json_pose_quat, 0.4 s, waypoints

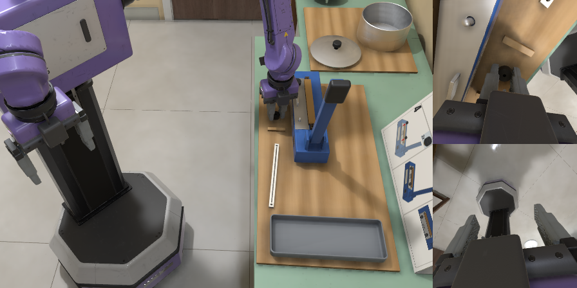R 395 -153 371, 0 0 -100, 0 -100 0, 94. L 380 438 28, 0 0 -100, -50 -87 0, 22. Base. Camera 916 -249 957, -48 41 -78, 67 74 -3
{"right": {"position": [0.395, -0.153, 0.371], "rotation": [0.000, -1.000, 0.000, 0.000], "gripper": 0.094}, "left": {"position": [0.380, 0.438, 0.028], "rotation": [0.001, 0.966, -0.259, -0.001], "gripper": 0.022}, "base": [0.000, 0.000, 0.000]}

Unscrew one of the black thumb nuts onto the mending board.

{"left": {"position": [0.380, 0.437, 0.030], "rotation": [0.001, 0.966, -0.258, -0.001], "gripper": 0.033}}
